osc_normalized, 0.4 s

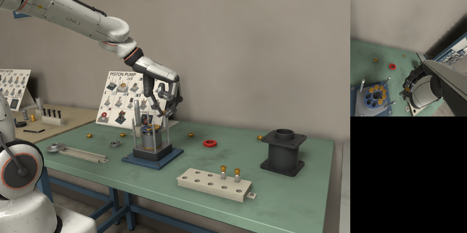R 533 -95 194, 1 -1 -100, 70 -71 1, 4, tips 22 54 175, 34 82 178, 9 77 177, -14 61 80, -31 60 72. Base. Camera -209 -585 432, 82 49 -28, 50 -86 -5

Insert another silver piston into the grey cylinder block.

[0.149, 0.497, 0.050, -0.001, 0.010, -0.249, 1.00, 0.000, 0.000, 0.000, 0.000, 0.000, 0.000, 0.000, 0.000, 0.000, 0.000, 0.000, 0.000, 0.000, 0.000, 0.000, 0.000, 0.000, 0.000]
